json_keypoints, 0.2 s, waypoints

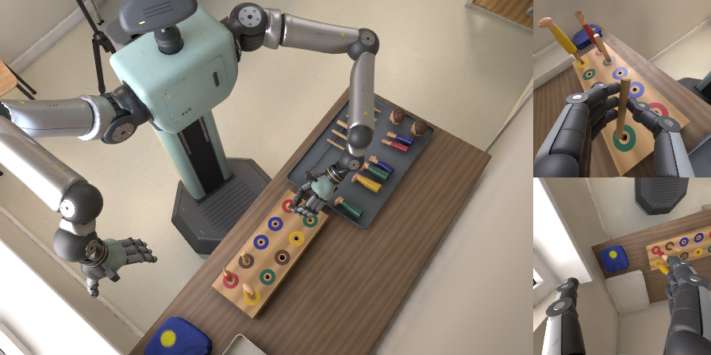R 431 -441 462, 0 0 -100, 0 100 0, 126, tips 0 -75 145, 23 74 147, 0 74 147, -23 74 147. L 488 60 144, -13 -82 -56, -87 36 -32, 8, tips 0 14 145, 23 -11 146, 0 -11 147, -23 -12 146. Base. Camera 882 -292 1454, -37 24 -90, 64 76 -6
{"right": {"points": [431.4, -440.8, 582.5, 431.1, -513.8, 462.4, 431.2, -367.7, 462.5], "thumb": [0.0, -75.3, 145.1], "index": [23.0, 73.7, 146.7], "middle": [0.0, 73.7, 146.7], "ring": [-23.0, 73.7, 146.7]}, "left": {"points": [503.7, 158.0, 211.2, 475.7, 65.0, 139.4, 499.8, 55.0, 148.3], "thumb": [0.0, 14.4, 144.8], "index": [23.0, -10.5, 146.4], "middle": [0.0, -10.9, 146.6], "ring": [-23.0, -11.6, 146.5]}, "base": [0.0, 0.0, 0.000]}

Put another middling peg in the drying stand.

{"right": {"points": [431.3, -440.7, 582.6, 430.9, -513.8, 462.6, 431.1, -367.7, 462.6], "index": [23.0, 73.6, 146.8], "middle": [0.0, 73.6, 146.8], "ring": [-23.0, 73.6, 146.8]}, "left": {"points": [517.0, 128.6, 201.6, 497.4, 24.7, 144.0, 515.9, 19.9, 149.9], "thumb": [0.0, 1.8, 139.9], "index": [23.0, -3.9, 144.0], "middle": [0.0, -3.9, 144.0], "ring": [-23.0, -6.2, 144.4]}, "base": [0.1, -0.2, 0.000]}
